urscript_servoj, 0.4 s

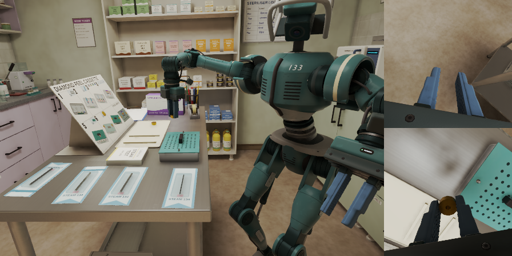R joints 117 57 -112 106 -77 88 -144, 443 -278 109, 0 -2 -100, -18 98 -2, 23. L joints 23 62 0 107 -120 82 12, 516 436 110, 64 -3 -77, -6 -100 -1, 24. Torso joints 375. Base. Camera 875 575 367, -50 -81 -32, -85 53 -3
servoj([2.0374, 0.9870, -1.9483, 1.8461, -1.3394, 1.5319, -2.5153]) # right
rq_move(201) # right
servoj([0.4096, 1.0792, -0.0012, 1.8666, -2.0911, 1.4249, 0.2072]) # left
rq_move(200) # left
set_torso([0.375])
set_base([0.000, 0.000, 0.0000])

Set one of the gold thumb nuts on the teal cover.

servoj([1.9892, 0.8963, -1.9053, 1.9258, -1.3439, 1.4888, -2.6030]) # right
rq_move(254) # right
servoj([0.4083, 1.0792, 0.0004, 1.8672, -2.0903, 1.4244, 0.2069]) # left
set_base([0.000, 0.000, -0.0003])
